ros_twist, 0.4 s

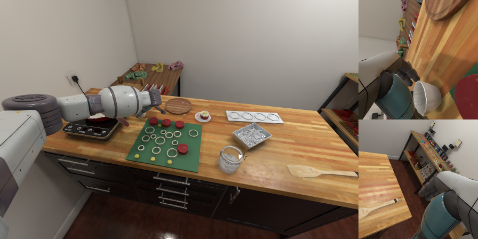R 422 -585 1307, 0 0 -100, 69 -72 0, 119, tips 21 -14 152, 30 130 154, 6 130 155. L 832 425 950, -9 68 -73, -99 -12 1, 88, tips 21 -4 153, 30 -112 155, 6 -112 155. Base. Head 12 41. Camera 149 17 1525, 74 15 -66, 20 -98 0

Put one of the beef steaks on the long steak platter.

right_twist: {linear: {x: 0.000, y: 0.000, z: 0.000}, angular: {x: 0.00, y: 0.00, z: 0.00}}
right_gripper: {position: 0.119}
right_thumb: {thumb_x: 0.000, thumb_y: 0.000, thumb_z: 0.000}
right_index: {index_x: 0.000, index_y: 0.000, index_z: 0.000}
right_middle: {middle_x: 0.000, middle_y: 0.000, middle_z: 0.000}
left_twist: {linear: {x: -0.012, y: -0.015, z: 0.148}, angular: {x: -0.36, y: -0.07, z: 0.04}}
left_gripper: {position: 0.088}
left_thumb: {thumb_x: 0.000, thumb_y: 0.000, thumb_z: 0.000}
left_index: {index_x: 0.000, index_y: 0.000, index_z: 0.000}
left_middle: {middle_x: 0.000, middle_y: 0.000, middle_z: 0.000}
cmd_vel: {linear: {x: 0.000, y: 0.000}, angular: {z: 0.000}}
head: {pan: 0.00, tilt: 0.00}
